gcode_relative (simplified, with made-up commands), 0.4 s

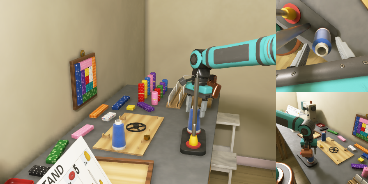R 484 -213 111, 4 12 -99, 95 -32 0, 68. Base. Camera 30 867 572, 54 -78 -31, -82 -57 0

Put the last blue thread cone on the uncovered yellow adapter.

G91 G1 X16.9 Y-0.5 Z57.7 A-0.6 B-0.2 C4.1 S67.6
